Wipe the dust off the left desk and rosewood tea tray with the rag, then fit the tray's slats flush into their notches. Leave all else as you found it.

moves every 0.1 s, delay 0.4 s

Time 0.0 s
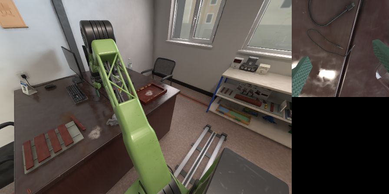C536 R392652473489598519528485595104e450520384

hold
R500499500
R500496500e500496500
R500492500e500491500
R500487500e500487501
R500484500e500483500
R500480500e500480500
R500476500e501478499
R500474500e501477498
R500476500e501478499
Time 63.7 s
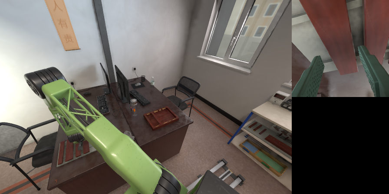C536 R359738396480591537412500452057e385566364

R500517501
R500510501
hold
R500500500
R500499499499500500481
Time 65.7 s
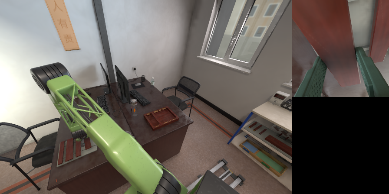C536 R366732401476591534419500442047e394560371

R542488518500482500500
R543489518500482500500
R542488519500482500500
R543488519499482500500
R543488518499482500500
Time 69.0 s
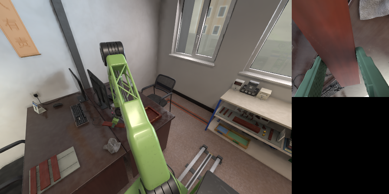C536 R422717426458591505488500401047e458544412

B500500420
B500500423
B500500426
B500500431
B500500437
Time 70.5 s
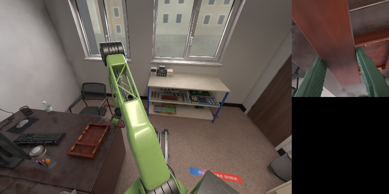C536 R421717426458591505488500401047e454544410

R483505502499500500500
R465510504498500499500
R453514506498500499500
R450514507498500499500
R449514507497500499500
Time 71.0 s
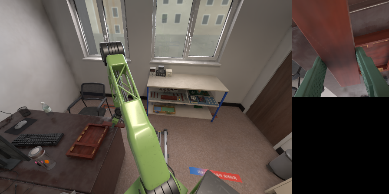C536 R419717426458591505488499401047e452545410

R447516506497500499500
R448514507498500500500
R449515507498500500500
R451515507498500499500
R456516505498500499500
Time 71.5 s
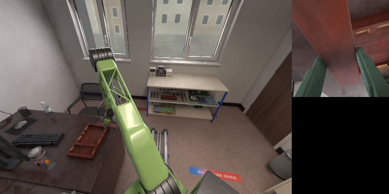C536 R392725429461592500488494401047e433555406

R471519504
R486521502
R496517502
R499512500499500500500
R498506500
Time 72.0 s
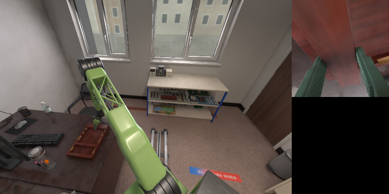C536 R369735432462593496488491401047e418568403

R496502501
R496502500500500501500
R498502500501500502500
R499503500501500503500
R500502500500500503500
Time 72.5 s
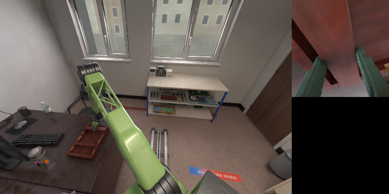C536 R366740432462592495488490401047e416573405

R500502502
R501501504501500500500
R500501503503500500500
R500501502505501500500
R500503501507500500500
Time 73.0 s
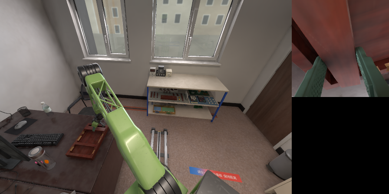C536 R366741432458591496488490401047e416575406

R500505501506500499500
R501506500503500499500
R501506500
hold
R500503500500500500500
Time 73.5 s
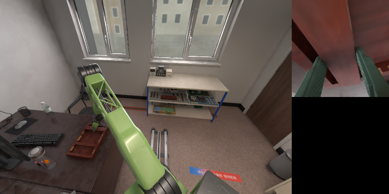C536 R366743433458591503488498401047e414575405

hold
hold
R500503500500500500510
R500499500500500500509
R500484499500501500500
R500469495500502500500
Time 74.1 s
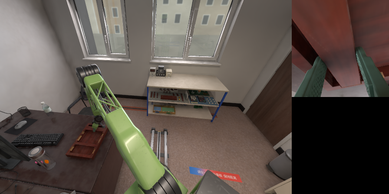C536 R366744433459591505488500401047e414576405

R499471486500506500500
R498480478500511500520
R499488473500513500500
R499492473500513500500
R499497474500513500500
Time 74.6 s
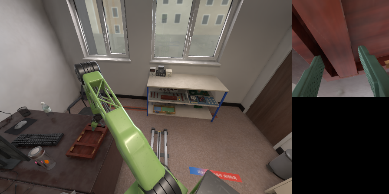C536 R366734429459591508482500402056e415567400

R499497472500513500500
R500495470500515499500
R499495468500516499500
R499496465500517500500
R500495463500518500500
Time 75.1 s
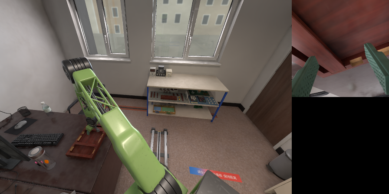C536 R366730414462591518458500409076e408560388

R500494462500519500500
R500494461500519500500
R500495461499519500500
R500495462499518499500
R500495463500518499500
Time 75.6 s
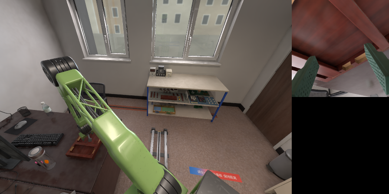C536 R366727395470591529430500428076e397555371

R500495465500517500500
R500496472500513500500
R500498482500509500500
R500499491
hold
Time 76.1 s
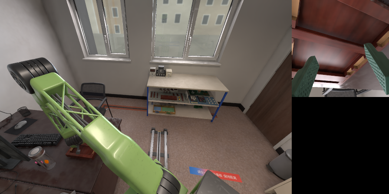C536 R366725375481591537411500454076e386552350

hold
hold
B500500502
B500500507
B500500515
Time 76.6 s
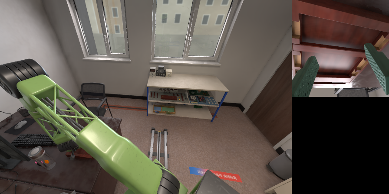C536 R366724372483591538409500460076e384551344

B500500525
B500500535
B500500544
B500500551
B500500558
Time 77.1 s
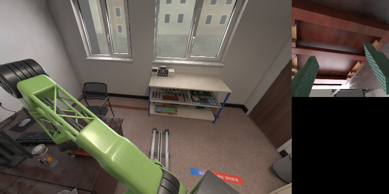C536 R366724372483591538409500459076e385551346

B500500565
B500500571
B500500575
B500500578
B500500580
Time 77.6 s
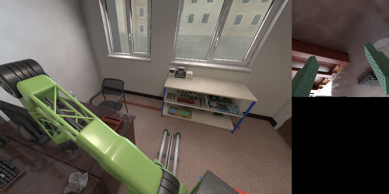C536 R366724372483591538409500459076e384551344

B500500582
B500500582
B500500581
B500500579
B500500576
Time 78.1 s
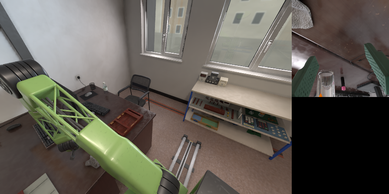C536 R366724372483591538409500459076e386551349

B500500571
B500500566
B500500560
B500500553
B500500544
